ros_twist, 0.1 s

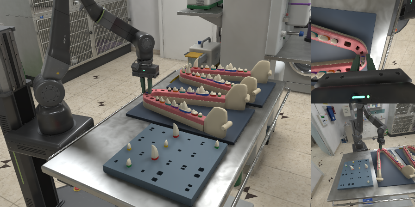R 393 242 937, 0 0 -100, -100 -1 0, 19. Base. Camera 907 -880 1494, -35 82 -45, 93 37 -5

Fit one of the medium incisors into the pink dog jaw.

twist: {linear: {x: 0.007, y: 0.010, z: 0.081}, angular: {x: 0.00, y: 0.00, z: 0.00}}
gripper: {position: 0.019}
cmd_vel: {linear: {x: 0.000, y: 0.000}, angular: {z: 0.00}}
